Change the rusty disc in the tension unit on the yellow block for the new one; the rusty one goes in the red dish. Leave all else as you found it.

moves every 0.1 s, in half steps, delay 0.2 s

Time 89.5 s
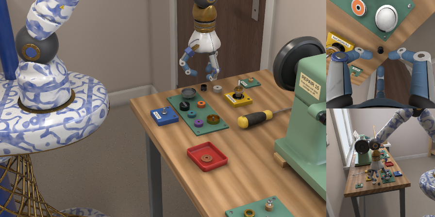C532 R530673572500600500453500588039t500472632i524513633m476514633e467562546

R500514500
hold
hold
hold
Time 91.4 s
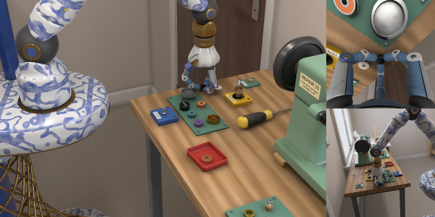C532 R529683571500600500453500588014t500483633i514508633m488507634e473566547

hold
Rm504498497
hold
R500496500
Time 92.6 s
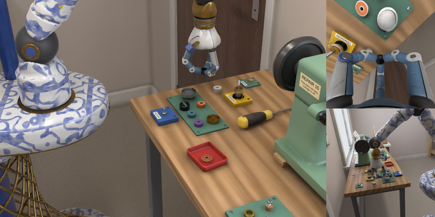C532 R530667571500600500450500586013t500483632i513507632m489506632e466561546

R520476486500462502500
R524480482500460500500
R526486480500462500500e510506492
R526492480500462500500e514510492
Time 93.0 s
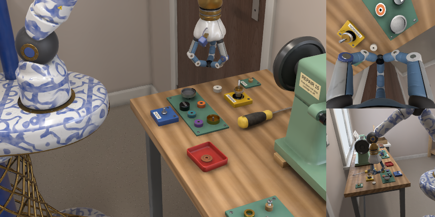C532 R534661568500600500429500571013t500483632i513507632m489506632e465561543

R528496479500462500500
R528498477498462500500
R528500479500462498500
R530500479500462498500
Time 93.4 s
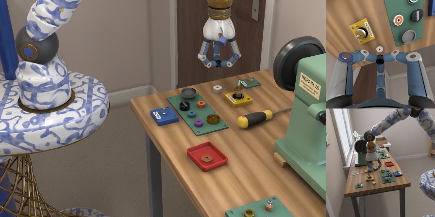C532 R540659564500600500412500547013t500483632i513507632m489506632e468563541

R528500477500462500500
R528500479500462500500m503497498
R528500479500462500500
R528500479500462498500
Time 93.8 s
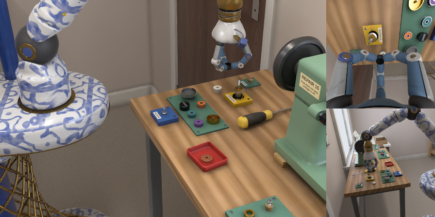C532 R546659559500600500402500520013t500483632i513507632m489506632e472567537

R528500477498464498500
R524498482498468500500
R514498490500482500500
R506500496
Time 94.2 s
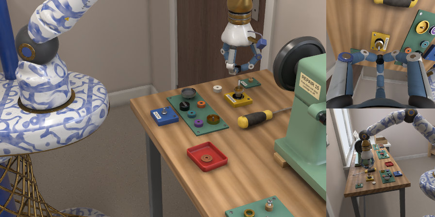C532 R552659555500600500400500492013t500483632i513507632m489506632e476571534

hold
hold
hold
hold
hold
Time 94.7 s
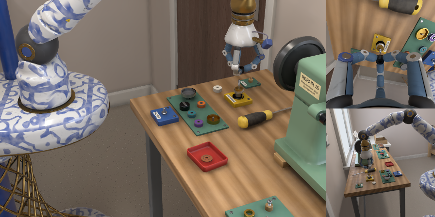C532 R553659554500600500401500487013t500483632i513507632m489506632e478573533

hold
R500498500500498500500
R498500502
R498504502
R498510502
R498522502
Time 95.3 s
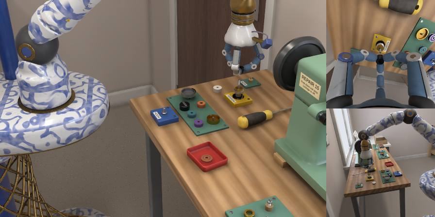C532 R553659554500600500401500486013t500483632i513507632m489506632e478573533

R498526500
R500522500
R500516500t500503499i497497498m503499498
R500512500
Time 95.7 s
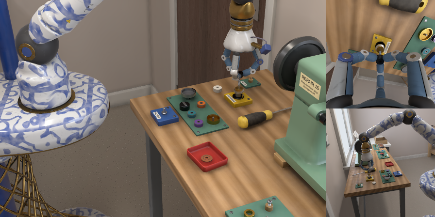C532 R553664554500600500401500486013t500483632i513507632m489506632e479574533

R500510500
R500514500
R500518500
R500522500t500502499m502498499
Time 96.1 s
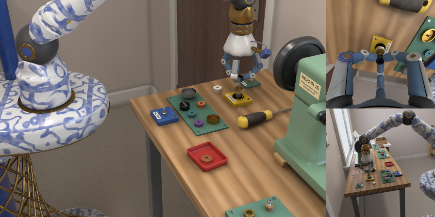C532 R553667554500600500401500486013t500483632i514506632m489506632e479575533

R500522500i498499499m502499499
R500516500
R500510500m502499499
hold
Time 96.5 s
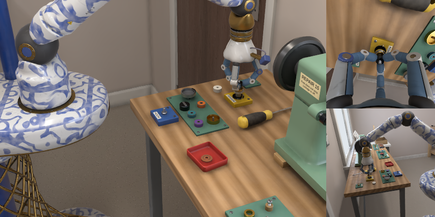C532 R553672554500600500401500486014t500483632i514506632m489506632e481576532

hold
hold
R500500500500502500500t500501499i499499499m501499499
Rt500501500i499500500m501500500
Rt500499500i501500500m499500500
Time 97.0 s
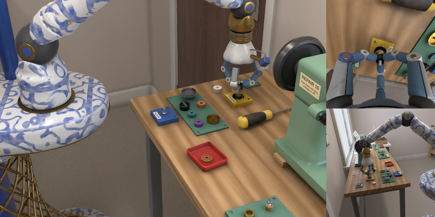C532 R553672554500600500401500486014t500483632i514507632m489506633e481577532

Rt500498500i501501500m498501500
Rt500497500i502501500m498501500
R500498500t500497500i503502500m497502500
R500482500t500492500i507504500m491505500
R498464502t500488501i511507500m487508500
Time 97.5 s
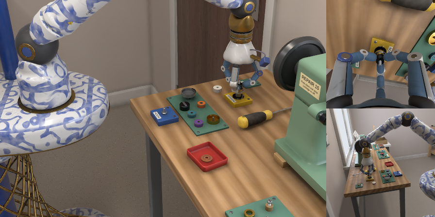C532 R553672554500600500401500487017t500481632i515508632m487507633e481577532

R490450508t500491501
R482444520
R465462541t500499499
R451490555t500500499i501501500
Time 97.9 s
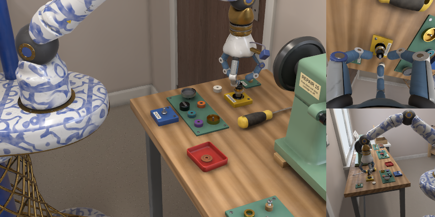C532 R552666555500600500401500487040t500470633i524513632m476514633e479574533

R451510557
R459524549
R475542528
R492554510
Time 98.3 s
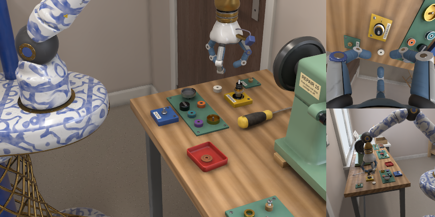C532 R543662565501600500401501487045t500469632i527515633m474515633e473567537

R500556500
R500552500500498500500
R500540500
R500528498
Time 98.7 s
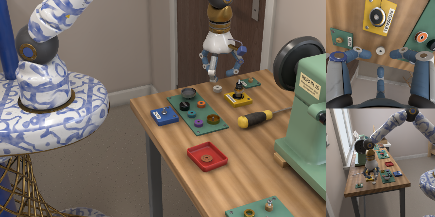C532 R540672569500600500401500487045t500469632i527515633m474515633e476570538

R500514500
R500504500
hold
hold
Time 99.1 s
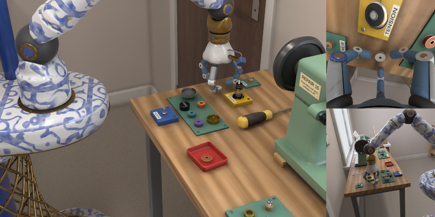C532 R540679569500600500401500486045t500469632i527515633m474515633e478572538

hold
R500498500
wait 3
R498508500t500503500i496498500m505497500
R498518500
R500518500i496498500
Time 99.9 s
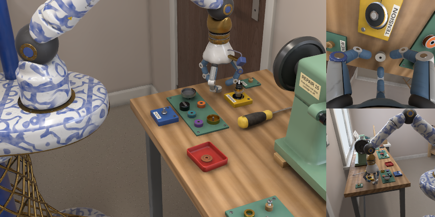C532 R540679569500600500401500486045t500469632i527515633m474515633e478572538

R500514500t500505500i496498500m505497500
Ri496498500m505497500
Rt500504500i496498500
Rt500503500i496498500m505497500
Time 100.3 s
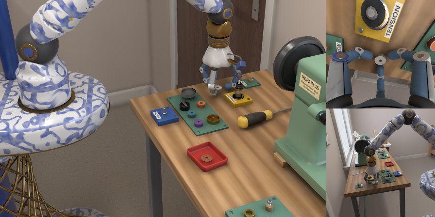C532 R540683569500600500401500486036t500473632i523513632m479512633e480574538

Rt500503500i496498500m505497500
Rt500503500i496498500m505497500
Rt500504500i496497500m505497499
Rt500501499i498499498m503498498
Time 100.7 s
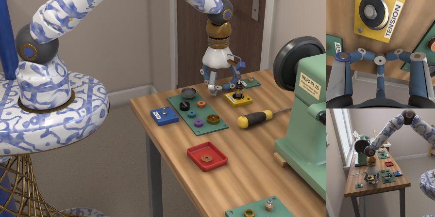C532 R539683569500600500401500486025t500478632i518511633m484509633e480574538

Rt500504497i493496495m507496494
Rt500508494i488493491m512493490
R500498500t500509494i487493491m513493490
R500488500t500509495i488493492
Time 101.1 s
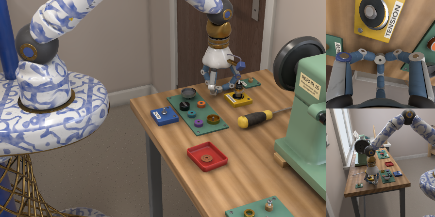C532 R539683569500600500401500486021t500479632i517510632m486508633e480574538

R500474500
R498454500
R500438500
R500424500
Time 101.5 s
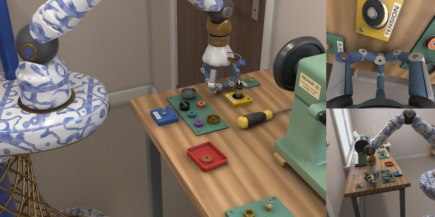C532 R539680569500600500401500486020t500479632i516510632m487508632e479573538

R504418496
R518430478
R537450457
R549474445
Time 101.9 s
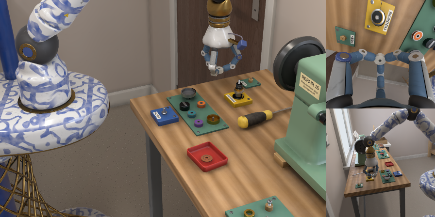C532 R540664569500600500401500486020t500479632i516510632m487508632e473567538

R551492443
R541500453
R527502467
R514500484
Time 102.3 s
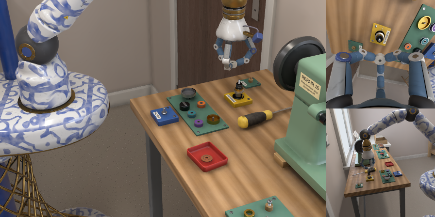C532 R549658558500600500401500486020t500479632i516510632m487508632e475570534

R504500494
hold
hold
hold
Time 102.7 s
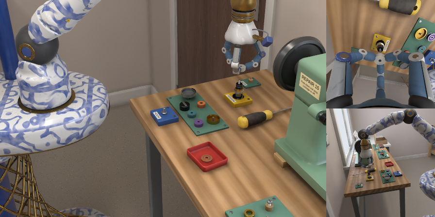C532 R553658554500600500401500486020t500479632i516510632m487508632e478573533

hold
Ri489492492m512493492
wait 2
R498502502
R496506504
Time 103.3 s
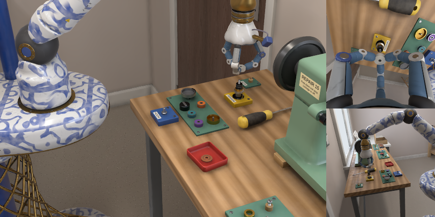C532 R553658554500600500401500486020t500479632i516509632m487507632e477572533

R498516504
R500526502
R500530500
R500526500
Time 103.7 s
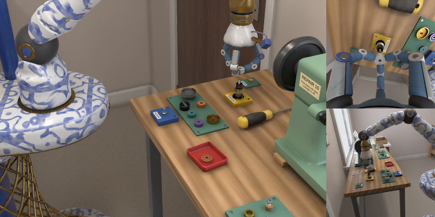C532 R553660555500600500401500486020t500479632i516509632m487507632e478573533

R500518500
R500512500
R498510500
R500510500
